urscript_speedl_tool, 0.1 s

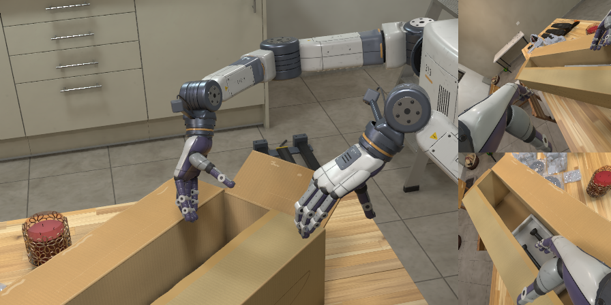R -85 862 1304, 49 56 -67, -76 64 -3, 96, tips 15 -12 123, 21 106 124, 4 106 125, -13 107 122, -28 104 102. L 140 722 1023, 0 100 0, 98 0 20, 96, tips 15 12 123, 21 -106 124, 4 -106 125, -13 -107 122, -28 -104 102. Camera 1183, -2 50 87, 100 5 0

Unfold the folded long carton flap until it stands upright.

speedl(in_tool([0.000, 0.044, 0.025, 0.20, 0.16, 0.11]), a=5) # right
rq_move(0) # right
set_thumb([0.000, 0.000, 0.000]) # right
set_index([0.000, 0.000, 0.000]) # right
set_middle([0.000, 0.000, 0.000]) # right
set_ring([0.000, 0.000, 0.000]) # right
set_little([0.000, 0.000, 0.000]) # right
speedl(in_tool([0.000, 0.000, 0.000, 0.00, 0.00, 0.00]), a=5) # left
rq_move(0) # left
set_thumb([0.000, 0.000, 0.000]) # left
set_index([0.000, 0.000, 0.000]) # left
set_middle([0.000, 0.000, 0.000]) # left
set_ring([0.000, 0.000, 0.000]) # left
set_little([0.000, 0.000, 0.000]) # left
